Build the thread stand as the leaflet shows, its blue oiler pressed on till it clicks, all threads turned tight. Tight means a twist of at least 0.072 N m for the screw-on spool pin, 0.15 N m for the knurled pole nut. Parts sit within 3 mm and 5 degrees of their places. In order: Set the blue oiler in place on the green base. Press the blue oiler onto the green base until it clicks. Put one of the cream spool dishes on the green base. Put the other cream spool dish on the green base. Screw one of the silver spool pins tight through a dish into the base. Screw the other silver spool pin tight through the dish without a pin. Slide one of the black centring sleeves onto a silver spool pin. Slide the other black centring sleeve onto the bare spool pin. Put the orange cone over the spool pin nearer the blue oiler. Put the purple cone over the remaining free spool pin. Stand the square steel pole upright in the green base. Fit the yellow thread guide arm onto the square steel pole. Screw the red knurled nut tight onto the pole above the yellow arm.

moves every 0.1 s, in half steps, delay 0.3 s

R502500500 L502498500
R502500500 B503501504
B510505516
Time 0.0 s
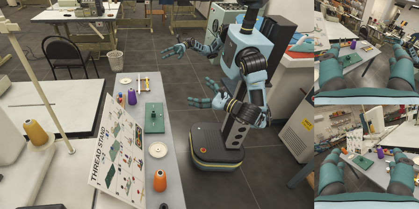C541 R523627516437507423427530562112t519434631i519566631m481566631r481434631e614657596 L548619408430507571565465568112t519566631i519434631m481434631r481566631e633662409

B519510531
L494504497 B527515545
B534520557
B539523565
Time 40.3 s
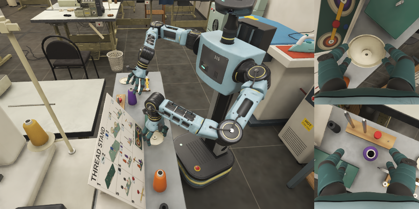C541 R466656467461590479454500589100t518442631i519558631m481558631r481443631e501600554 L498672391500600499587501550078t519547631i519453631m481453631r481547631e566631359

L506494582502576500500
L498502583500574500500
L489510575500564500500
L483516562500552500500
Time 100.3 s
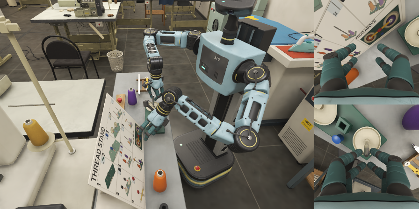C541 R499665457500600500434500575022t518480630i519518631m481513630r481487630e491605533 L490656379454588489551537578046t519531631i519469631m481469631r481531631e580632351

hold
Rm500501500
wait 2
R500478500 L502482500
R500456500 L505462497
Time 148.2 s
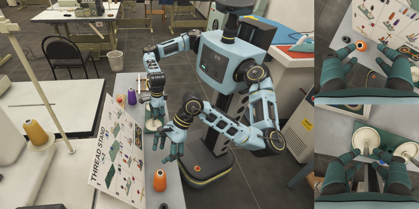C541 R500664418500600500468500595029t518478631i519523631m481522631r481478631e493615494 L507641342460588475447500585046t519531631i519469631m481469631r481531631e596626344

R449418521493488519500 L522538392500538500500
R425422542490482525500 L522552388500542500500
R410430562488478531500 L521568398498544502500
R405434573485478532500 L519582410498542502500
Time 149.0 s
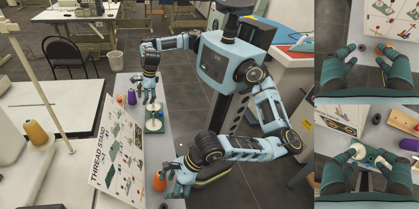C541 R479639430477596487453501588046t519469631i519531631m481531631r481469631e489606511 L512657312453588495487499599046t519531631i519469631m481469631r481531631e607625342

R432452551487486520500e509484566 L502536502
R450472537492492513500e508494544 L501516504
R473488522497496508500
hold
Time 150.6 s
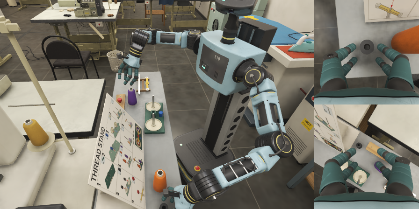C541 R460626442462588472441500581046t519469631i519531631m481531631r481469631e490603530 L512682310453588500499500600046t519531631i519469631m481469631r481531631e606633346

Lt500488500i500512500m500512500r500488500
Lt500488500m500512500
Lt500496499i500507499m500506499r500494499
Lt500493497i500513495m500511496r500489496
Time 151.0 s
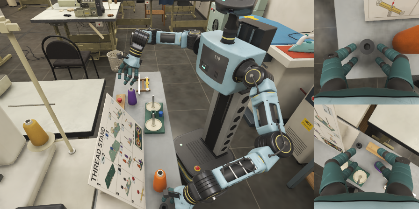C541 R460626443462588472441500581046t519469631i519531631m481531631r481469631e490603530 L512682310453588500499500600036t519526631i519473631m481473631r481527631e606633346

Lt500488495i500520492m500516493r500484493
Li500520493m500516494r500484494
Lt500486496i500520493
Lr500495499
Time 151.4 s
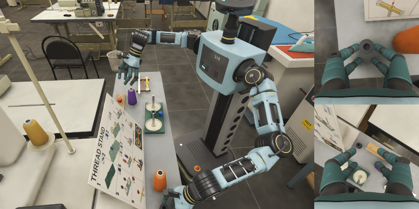C541 R460626442462588472441500581046t519469631i519531631m481531631r481469631e490603530 L512682310453588499499500600028t519522631i519478631m481486628r481514628e606633346

Lm500503499
Li500521493
hold
hold
L503472505
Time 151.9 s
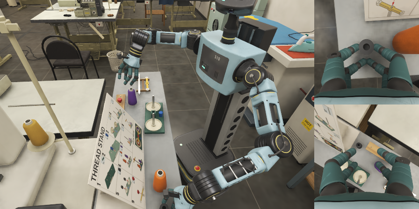C541 R460626442462588472441500581046t519469631i519531631m481531631r481469631e490603530 L512682310453588500499500600027t519521630i519478631m481493626r481506626e606633346

L506440511500502500500
L509402522500504500500
L513376538500506500500e521456483
L512366560500508500500e523452483
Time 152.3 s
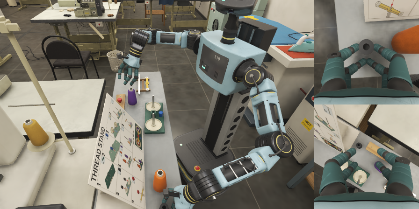C541 R460626442462588472441500581046t519469631i519531631m481531631r481469631e490603530 L512678310453588499499500600027t519521630i519478631m481493626r481506626e607631345

L510370584500508500500
L506388610502510500500
L502408628502510500500
L500434643502510498500
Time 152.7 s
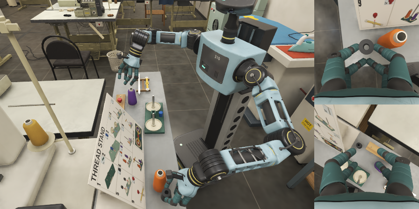C541 R460626442462588472441500581046t519469631i519531631m481531631r481469631e490602530 L514657319453588501503501600027t519521630i519478631m481493626r481506626e612624342

L498454653502510498500
L495470659502510500500
L495480661502512500500
L493490663502512500500
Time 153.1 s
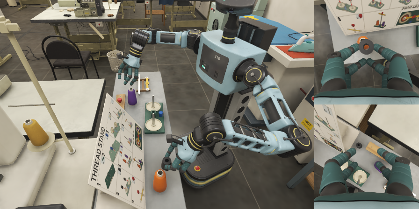C541 R460626443462588472441500581046t519469631i519531631m481531631r481469631e490602530 L514644343453588503508500600027t519521630i519478631m481493626r481506626e612622342

L491494662502512500500
L489498662502512500500
L487502662502512500500
L485504661502510500500
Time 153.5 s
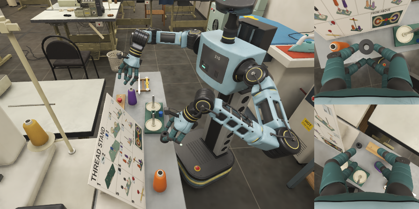C541 R460626443462588472441500581046t519469631i519531631m481531631r481469631e490602530 L513642370454588506514501599027t519521630i519478631m481493626r481506626e603626343

L485506661502510500500
L483508659502510500500
L481508659500512500500e389516571
L478510656500512500500e392508579
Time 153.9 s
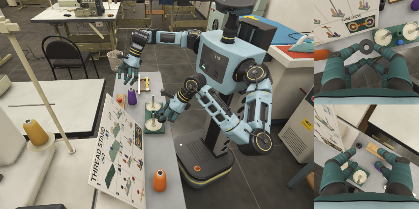C541 R460626443462588472441500581046t519469631i519531631m481531631r481469631e490602530 L510643399454588509520500598027t519521630i519477631m481493626r481506626e585633350

L476512656502510500500e398504588
L472514654502510502500
R502498500 L468516649502508502500
L472522627502508502500
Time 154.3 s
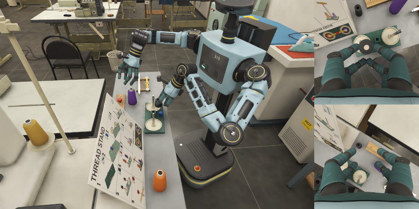C541 R460626443462588472441500581046t519469631i519531631m481531631r481469631e490603530 L506645426455589512526500596027t519521630i519477631m481493626r481506626e565635364

L476526600
L486532559502504500500t500488497i500522492
L494534527
L499526506
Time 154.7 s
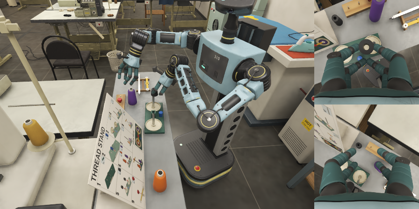C541 R460626443462588472441500581046t519469631i519531631m481531631r481469631e490603530 L501648450456589514531501595027t519521630i519477631m481493626r481506626e553635380

hold
Lt500488496i500520492m500502499r500498499
L502500498t500489497i500519493m500501500r500499500
hold
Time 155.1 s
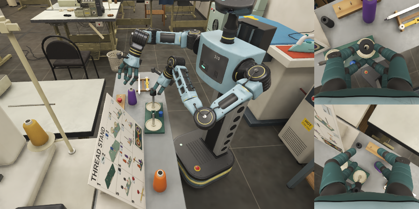C541 R460626443462588472441500581046t519469631i519531631m481531631r481469631e490603530 L500653453456589515531500595027t519521631i519478631m481493626r481506626e553637383

hold
Lt500490497i500518494m500501500r500499500
L503498496
Li500517494r500501500
Lm500500499
Lt500491497m500499500
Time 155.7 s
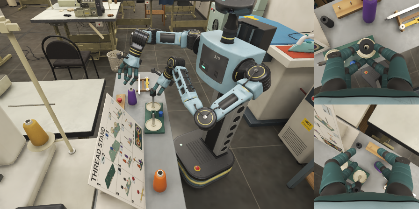C541 R460626443462588472441500581046t519469631i519531631m481531631r481469631e490603530 L500653453456588515532500595027t519521631i519478631m481492627r481507627e553637382

hold
Lt500490497m500501500r500499500
Lt500488497i500520493m500503499r500497499
L504510499t500487496i500521492m500505498r500496498
L505530497e512508488
L505554495t500488496i500520493m500502499r500498499
L505572497
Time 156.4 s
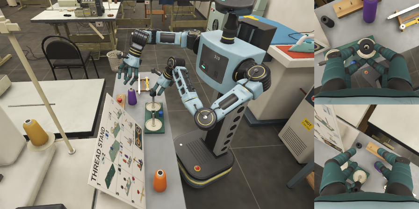C541 R460626443462588472441500581046t519469631i519531631m481531631r481469631e490603530 L500653453456588515532500595027t519521631i519478631m481493626r481507627e554637382

L504580499t500490497i500519493m500501500r500499500
L504582499
L504572499
L502552498i500518494m500501500
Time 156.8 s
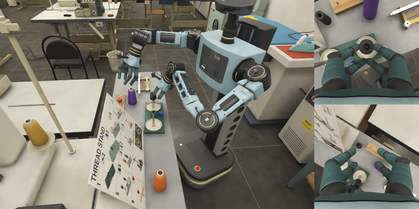C541 R460626443462588472441500581046t519469631i519531631m481531631r481469631e490603530 L500663453456588515532500595027t519521631i519478631m481493626r481507626e558641380

L502532498
hold
Lr500499499
hold
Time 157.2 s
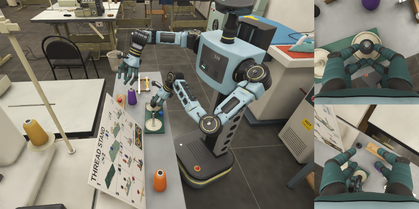C541 R460626443462588472441500581046t519469631i519531631m481531631r481469631e490603530 L500675452456588515532500595027t519522631i519478631m481493627r481507627e561645380

hold
Lt500495499i500509498
Lt500499500i500499500m500499500r500500501
Lt500502500i500498500m500498500r500502500
Lt500504500i500496500m500495501r500504501
Lt500510499i500490499m500484502r500516502
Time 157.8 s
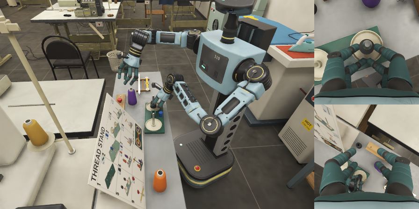C541 R460626443462588472441500581046t519469631i519531631m481531631r481469631e490603530 L500676452456588515532500595029t519522631i519477631m481493627r481507627e562645380

Lt500511500i500491500m500482503r500519503
Lt500505500i500495500m500483503r500517503
Li500499500m500489502r500511502
Lt500498500m500493501r500507501
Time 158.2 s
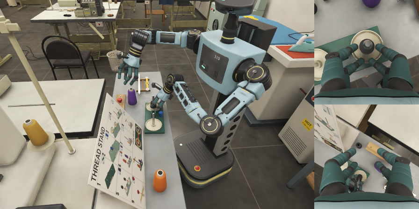C541 R460626443462588472441500581046t519469631i519531631m481531631r481469631e490603530 L500676452456588515531500595045t519531631i519470631m481481629r481519629e562645380

Lr500504501
hold
hold
hold
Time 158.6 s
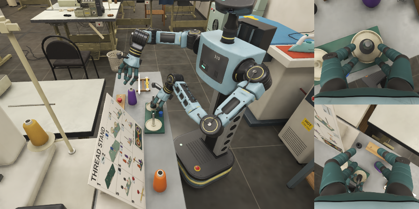C541 R460626443462588472441500581046t519469631i519531631m481531631r481469631e490603530 L500676452456588515531500595047t519531631i519468631m481470631r481530631e562645380

hold
R501506494500490500500 L508478497t500508500i500493500m500491500r500508500e495488493
R497514490500476500500 L513456496e491484491
R492532483498454500500 L520432489i500493500e488478486
R489548480498434500500 L522420475
R485562476500416500500 L519420440
R484568473500404500500 L514426401
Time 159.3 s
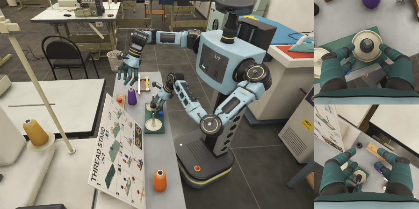C541 R459628442465588469434500575046t519469631i519531631m481531631r481469631e491604531 L501671452456588515532500595058t519538631i519463631m481463631r481537631e560643378

R482572469498396500500 L506440372500496500500
R482574467498396502500 L501450355500490500500e559470414
R483584465498404502500 L495458350500474500500e560470422
R481596463498420502500 L493464350498456500500e556472435
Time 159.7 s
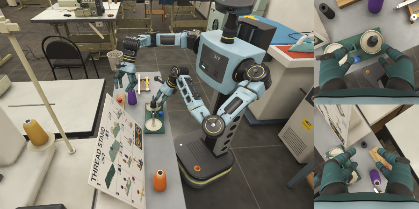C541 R457639437485589456406501533046t519469631i519531631m481531631r481469631e491610530 L504658440456588515532500595062t519539631i519461631m481461631r481538631e564639369

R481608461498448502500 L491470349498440500500e548476450
R483610463 L492474347498432500500
R489590476 L490478347498430502500
R497566490 L490482347498434502500
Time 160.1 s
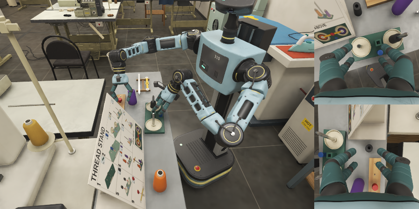C541 R454655431511588454402501479046t519469631i519531631m481531631r481469631e490616518 L503651414454588508515499599062t519539631i519461631m481461631r481538631e574634356

R502534498502500502500 L490490347498446502500
R502514502 L491502349498458500500
L492520361e553484471
L493538382498488500500
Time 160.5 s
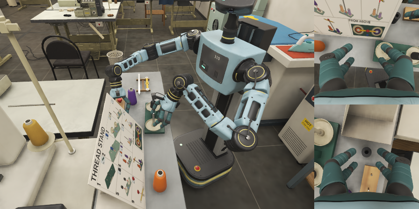C541 R452670427514588454404501472046t519469631i519531631m481531631r481469631e492621512 L500647384454588487471499596062t519539631i519461631m481461631r481538631e582631351

L495544421
L496540457
L498526484
hold
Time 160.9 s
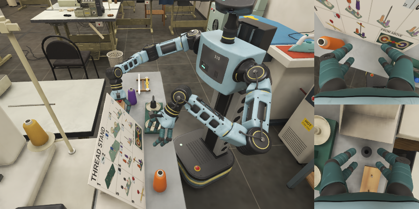C541 R452671427514588455404501472046t519469631i519531631m481531631r481469631e492621512 L499652364457588482462500592062t519539631i519461631m481461631r481538631e590629347

hold
hold
hold
R502500500
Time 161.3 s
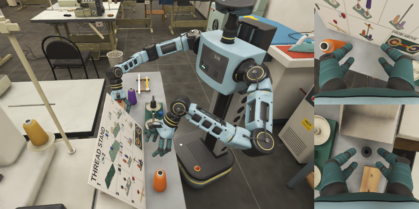C541 R452671427514588455404501472046t519469631i519531631m481531631r481469631e492621512 L498656361457588482461500592062t519539631i519461631m481461631r481538631e591630347

hold
L501498504
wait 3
R502512502500500502500
R504528503
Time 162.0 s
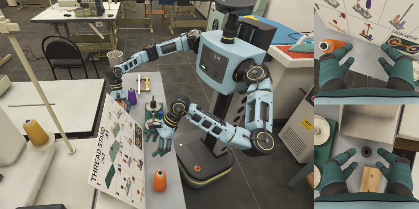C541 R452671426514588455404501472046t519469631i519531631m481531631r481469631e492621512 L498656361457588482461500592062t519539631i519461631m481461631r481538631e591630347

R504542503
R504548501
R502544500
R502538502
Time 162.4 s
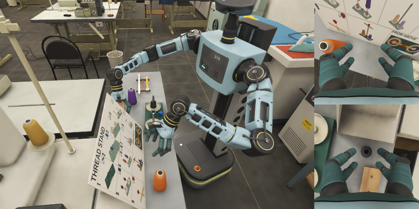C541 R452675427513588455404500472046t519469631i519531631m481531631r481469631e492623512 L498656361457588482461500592062t519539631i519461631m481461631r481538631e591630347

R502522502
R502510502500500502500
hold
Rt500506500i500494500m500494500r500506500
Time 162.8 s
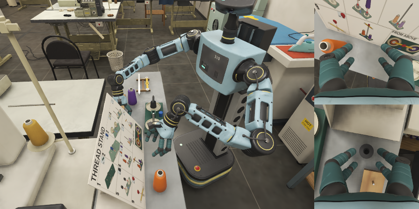C541 R452682427513588455404500472046t519469631i519531631m481531631r481469631e493626511 L498656361457588482461500592062t519539631i519461631m481461631r481538631e591630347

Rt500512500i500488500m500488500r500512500
Ri500488500
Rt500504499i500493498m500494499r500506499
Rt500507497i500487496m500490497r500511497
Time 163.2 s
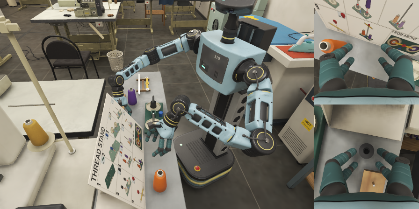C541 R452683427513588455404499472037t519474631i519527632m481527631r481473631e493626511 L498656361457588482461500592062t519539631i519461631m481461631r481538631e591630347

Rt500512495i500480492m500484494r500516494
Rt500513495m500485494r500515494
Rt500514495i500479492m500488495r500512495
Rt500514496i500479493m500494498r500506498
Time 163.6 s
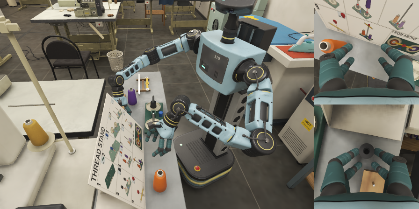C541 R452683427513588455404499472028t519478631i519523631m481514629r481486629e493626511 L498656361457588482461500592062t519539631i519461631m481461631r481538631e591630347

hold
Rm500497499r500503499
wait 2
R506480503500502500500
R510460503500504500500e494482515
R525434508500510500500e491474537
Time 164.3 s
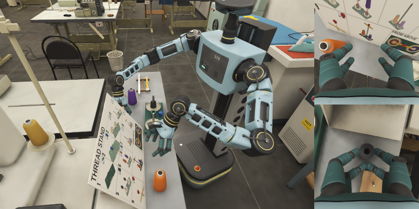C541 R452683427513588455404499472028t519479631i519523631m481507626r481494626e493626511 L498656361457588482461500592062t519539631i519461631m481461631r481538631e591630347

R543418512500516500500
R561408515500522500500
R571404512498526498500
R584408506498528498500
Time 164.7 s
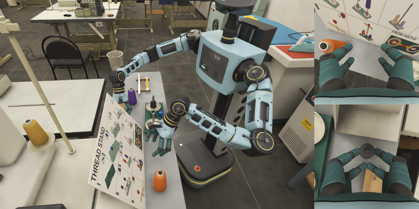C541 R455673427510588454403499477028t519479631i519523631m481507626r481494626e492623517 L498656361457588482461500592062t519539631i519461631m481461631r481538631e591630347

R594418495500528498500
R603432485500530498500
R610446477500528498500
R615460472500528498500e494488485
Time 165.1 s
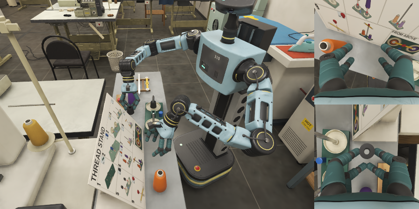C541 R471656428501588453400499496028t519479631i519523631m481507626r481494626e492618527 L498656361457588482461500592062t519539631i519461631m481461631r481538631e591630347

R613474472500526498500e492488469
R598490476500520498500
R575502483498514500500
R546516490 L500498502
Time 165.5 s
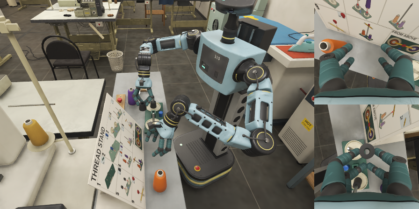C541 R488650424494588454401499511028t519479631i519523631m481507626r481494626e491616525 L498656361457588482461500592062t519539631i519461631m481461631r481538631e591630347

R521524497500504500500
R506520499500502498500
R502512500500500498500
hold
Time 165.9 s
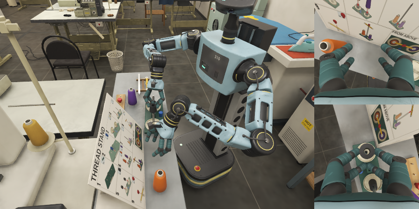C541 R497652421491588454402499518028t519479631i519523631m481507626r481494626e491617521 L498656361457588482461500592062t519539631i519461631m481461631r481538631e591630347

R502500502
hold
R502502502
R500520502500500502500
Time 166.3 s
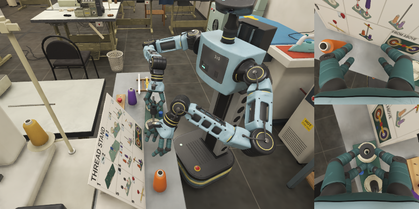C541 R497653421491588454402500518028t519479631i519523631m481507626r481494626e491618521 L498656361456588482461500592062t519539631i519461631m481461631r481538631e591630347

R499542504
R499564504500500502500t499512496
R500576502500500502500
R502582502
R502578502e510526503
